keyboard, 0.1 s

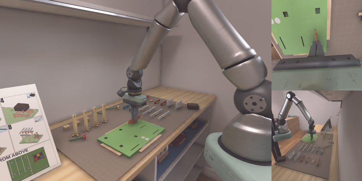R -6 348 741, 0 100 0, -78 0 63, 2. Base. Camera 1202, 0 27 96, 100 0 0

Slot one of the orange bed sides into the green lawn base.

> f4 x2
